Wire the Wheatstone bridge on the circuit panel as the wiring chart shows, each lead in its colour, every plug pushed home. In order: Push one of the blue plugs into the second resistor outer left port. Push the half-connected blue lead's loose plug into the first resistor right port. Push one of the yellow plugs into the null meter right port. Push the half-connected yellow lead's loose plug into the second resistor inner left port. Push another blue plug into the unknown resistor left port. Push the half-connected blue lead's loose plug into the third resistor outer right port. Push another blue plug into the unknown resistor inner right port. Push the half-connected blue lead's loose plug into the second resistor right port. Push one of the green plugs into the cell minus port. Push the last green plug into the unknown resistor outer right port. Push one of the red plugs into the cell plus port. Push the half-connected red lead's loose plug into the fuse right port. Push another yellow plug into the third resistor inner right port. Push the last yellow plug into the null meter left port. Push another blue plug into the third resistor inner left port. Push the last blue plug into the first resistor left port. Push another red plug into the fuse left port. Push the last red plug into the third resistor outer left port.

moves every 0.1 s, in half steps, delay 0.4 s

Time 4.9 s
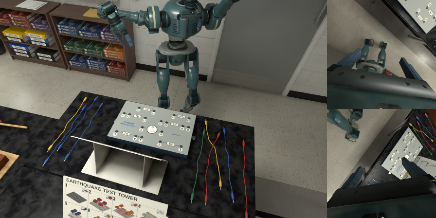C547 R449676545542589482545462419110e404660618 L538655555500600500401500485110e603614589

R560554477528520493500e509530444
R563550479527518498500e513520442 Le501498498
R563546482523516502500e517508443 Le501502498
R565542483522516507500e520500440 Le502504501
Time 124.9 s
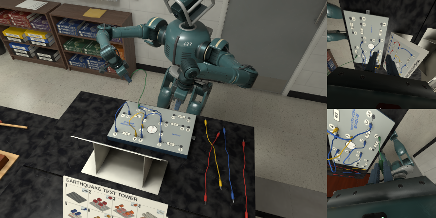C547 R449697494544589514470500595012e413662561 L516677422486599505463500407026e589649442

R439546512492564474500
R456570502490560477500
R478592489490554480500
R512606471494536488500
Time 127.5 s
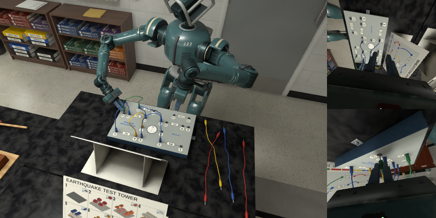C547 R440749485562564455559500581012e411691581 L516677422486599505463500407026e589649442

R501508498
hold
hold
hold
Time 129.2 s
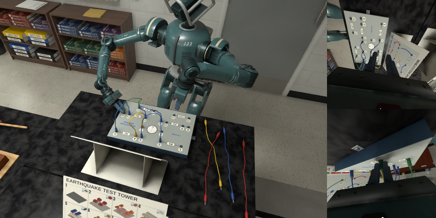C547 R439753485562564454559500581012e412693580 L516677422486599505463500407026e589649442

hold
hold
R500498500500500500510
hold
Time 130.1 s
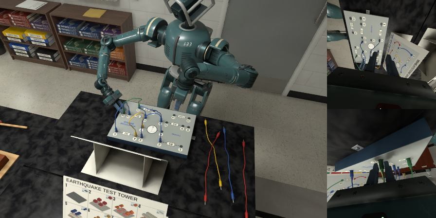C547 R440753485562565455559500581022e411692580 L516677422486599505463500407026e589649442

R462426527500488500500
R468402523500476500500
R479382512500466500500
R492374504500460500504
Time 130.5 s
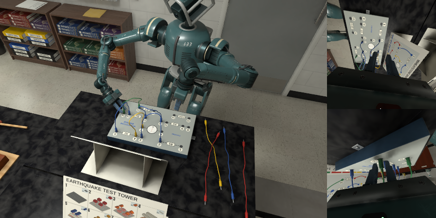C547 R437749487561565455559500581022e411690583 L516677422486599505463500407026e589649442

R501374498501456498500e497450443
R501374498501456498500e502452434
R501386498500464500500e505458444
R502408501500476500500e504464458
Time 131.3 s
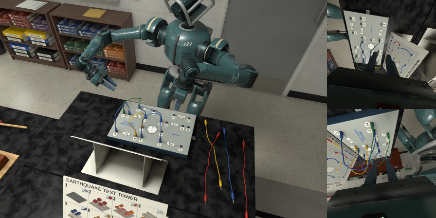C547 R432703491575565487517500599026e410673570 L516677422486599505463500407026e589649442

hold
hold
B499501500
B498506500
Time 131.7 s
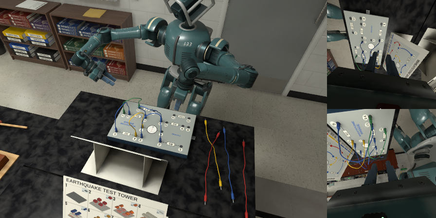C547 R432699491576565489514500599026e410672569 L516677422486599505463500407026e589649442

B495514500
B492521501
B489527501
B488531501
B487534501
B487535501
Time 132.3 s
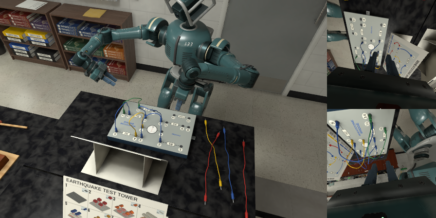C547 R435699490576564489514500599026e415672567 L519677421487599505463500407026e594649441

B487534501
B488531501
B490527501
B492521500
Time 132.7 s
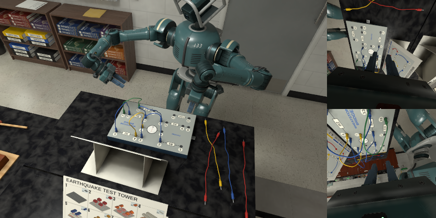C547 R450699486576564489514500599026e429672563 L534677417486599505464500407026e609649437

B494514500
B497507500
hold
hold
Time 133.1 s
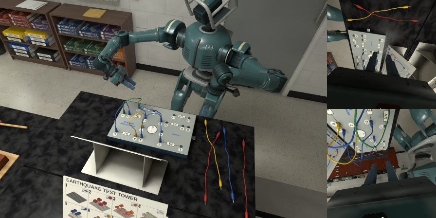C547 R463699482576565489514501599026e441672559 L547677413486599505464500407026e621649434

hold
hold
hold
hold
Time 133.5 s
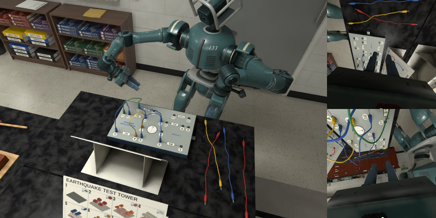C547 R466699481576565489514500599026e443672559 L550677413486599505464500407026e623649433

L510526510502510504500
L521554518504522508500
L529574524508540513500
L528578526511554516500
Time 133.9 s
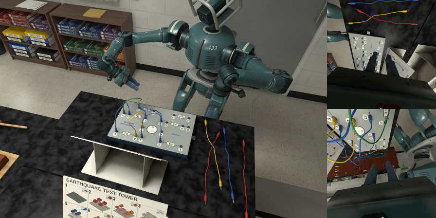C547 R466699481576565489514501599026e443672559 L550677413486599505464500407026e623649433

L530580527514562518500
L531580528517564518500
L531582528519564514500
L531582528520566513500
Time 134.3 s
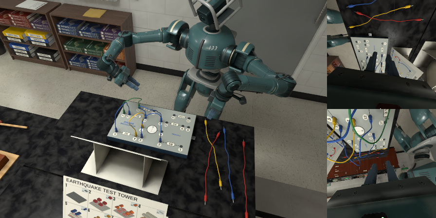C547 R466699481576565489514501599026e443672559 L554688417481597512446500416026e633658433

L530582527523566510500e498532499
L530582527522564507500
L528582529524564505500
L531582528523564502500
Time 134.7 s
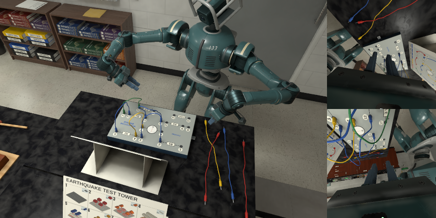C547 R466699481576565489514501599026e443672559 L561705423481592533414500450026e639669434

L530582527524564498500
L528584526524566495500
L527588528522564494500
L525588526519558494500e444538495
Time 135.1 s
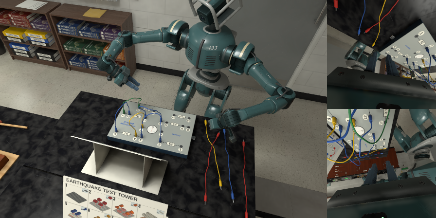C547 R466699481576565489514501599026e443672559 L567722429497584555400500494026e634676432

L525588526512540494500
L520578523505520496500
L512548514
L504518505500502500500
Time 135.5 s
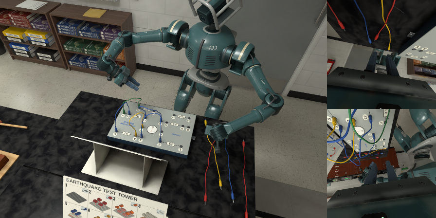C547 R466699481576565489514500599026e443672559 L573740434527573563408500539026e622684431

hold
hold
L500500500
L502504504
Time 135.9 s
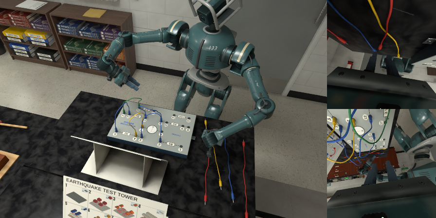C547 R466699481576565489514500599026e443672559 L577754438537569562414500552026e620689431

L518522523
L533542542
L537548550
L532542541500498500500
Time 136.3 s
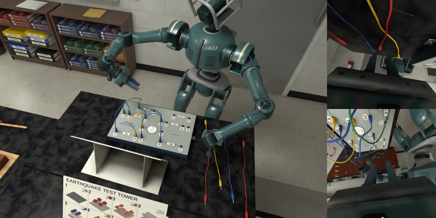C547 R466699481576565489514501599026e443672559 L577754439538569562415500552026e620689432

L520532527
L509526514
L504514505
hold
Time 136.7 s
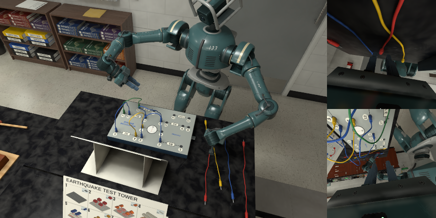C547 R466699481576564489514501599026e443672559 L583763447537569562414500552026e627692433

hold
L502506501500500500475
hold
hold
hold
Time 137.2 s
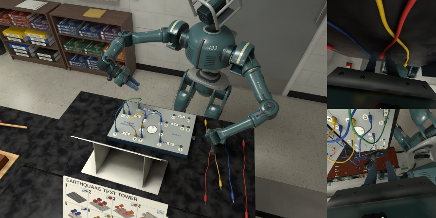C547 R466699482576564489514501599026e443672559 L585765449537569562414500551025e628694434

hold
hold
hold
hold
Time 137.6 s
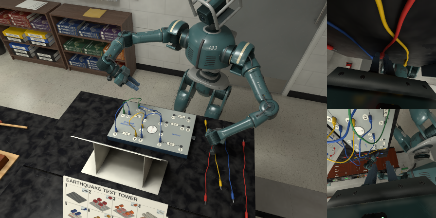C547 R466699482576564489514501599026e443672559 L585765449537569562414500551012e628694434

L502474501
L502440501
L498400499e522454494
L494380501499500502500e522446494
L485370504492502504500
L473372512486504509500
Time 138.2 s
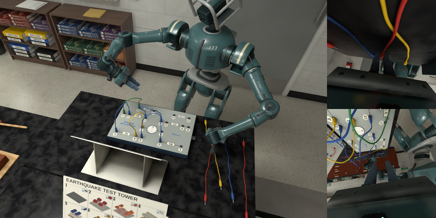C547 R466699481576564489514500599026e443672559 L585760449537570562414500551011e630691434

L456386529475508516500
L440402547466510522500
L429432572464510525500e464462488
L426458589464510525500e442464484
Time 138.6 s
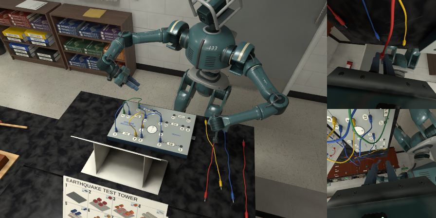C547 R466699481576564489514500599026e443672559 L582734450535575557415500553011e634680433

L424476598464510528500e421470486
L422488599466510529500e401472489
L414494593465510531500
L402496584465512531500
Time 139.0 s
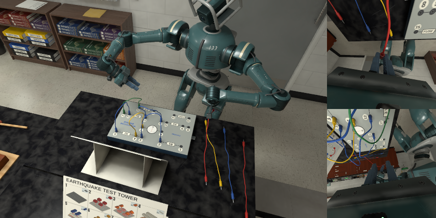C547 R466699481576565489514501599026e443672559 L568719464524592532419501559011e627672431

L390500568466512532500
L381502549468510533500
L374506526467510535500
L370508508467512535500
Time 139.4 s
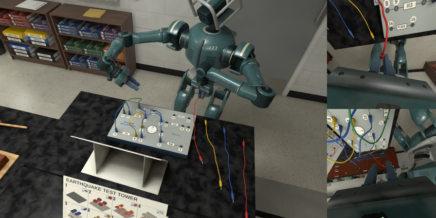C547 R466699481576565489513500599026e443672559 L550717483505600504424501565011e602665430

L372516494467512535500
L374526488467512538500
L377544488467512538500
L386560492468510536500
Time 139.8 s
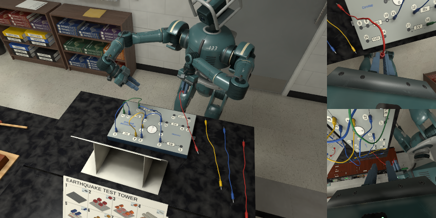C547 R466699481576565489514500599026e443672559 L524718489481596481429500571011e576661438

L406576500475508531500
L425584507482508524500
L451578506489506514500
L471568506
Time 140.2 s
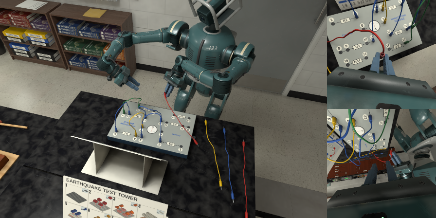C547 R466699481576565489514500599026e443672559 L499726487457582462435500576011e562663447

L486554502498500503500
L493540500499500502500
L497522500
L500508500
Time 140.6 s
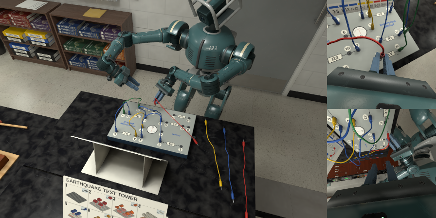C547 R466699481576565489514500599026e443672559 L488742489446573457438500578011e554673454

hold
hold
hold
L501506498
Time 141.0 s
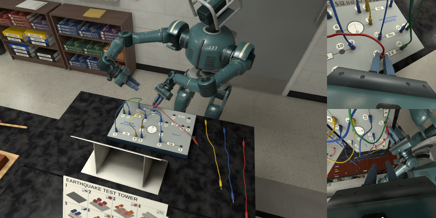C547 R466699481576565489514501599026e443672559 L487747489446572457438500578011e553677456

L501510498
L501512498
L500512500
L500510500
L500510500
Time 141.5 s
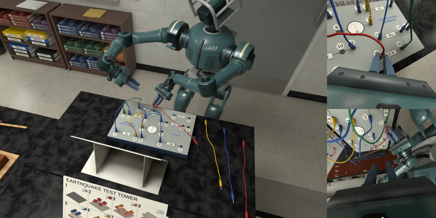C547 R466699481576564489514501599026e443672559 L487748489446572457438500578011e554677456

hold
hold
hold
hold
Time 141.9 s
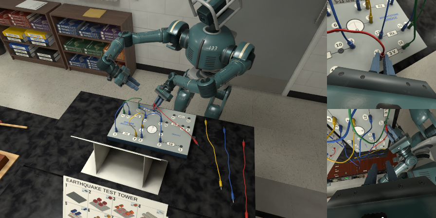C547 R466699481576565489514500599026e443672559 L487750489446572457438500578011e554678456

L502512501
L502522501
L502528501
L502526501
L502526501
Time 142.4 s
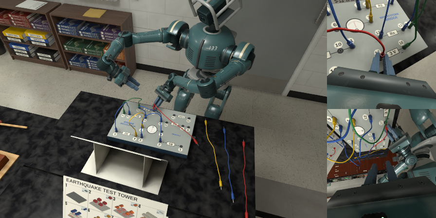C547 R466699481576565489514500599026e443672559 L487751488446572456437500578011e553679456

L500526500
hold
hold
hold
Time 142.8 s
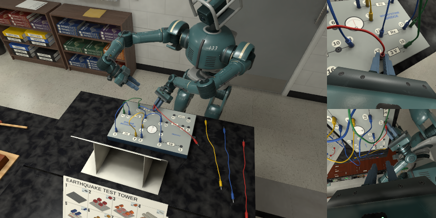C547 R466699482576565489514501599026e443672559 L487754489445570456438500578011e553681457

L500508500
L500500500
L502498501
hold
hold
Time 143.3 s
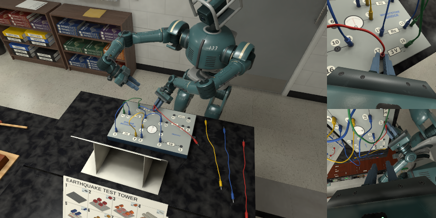C547 R466699482576565489514501599026e443672559 L487754489445570456437500578011e553681457

hold
L502498501501500498510
hold
hold
hold
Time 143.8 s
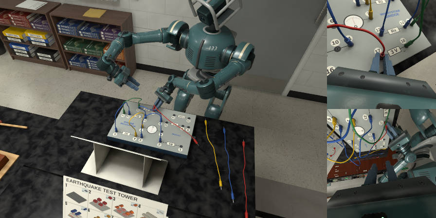C547 R466699481576564489514500599026e443672559 L487754489446572456438500578011e553681457

L502496501
L516478512
L534456525
L553434537
